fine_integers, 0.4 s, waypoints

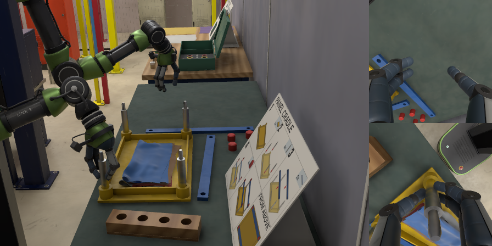R 367 -160 86, -1 2 -100, -83 56 2, 12, tips 0 -15 144, 12 14 146, -12 14 146. L 489 456 132, 0 0 -100, 56 83 -1, 60, tips 0 39 145, 12 -38 146, -12 -38 147. Base. Camera 671 -1145 668, -7 91 -40, 100 6 -4
36734,-15951,8618,14716,-27713,-378,1159,0,-1489,14415,1152,1384,14551,-1151,1377,14604,48911,45588,13188,-9269,-30007,83,6027,0,3931,14549,1151,-3785,14647,-1152,-3827,14668,0,0,0

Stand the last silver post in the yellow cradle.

36724,-15988,8569,14712,-27682,-393,2059,0,-1994,14453,1151,1885,14581,-1151,1871,14633,48978,45580,13171,-9268,-30002,80,6106,0,3958,14551,1152,-3881,14630,-1151,-3863,14671,-1,2,0
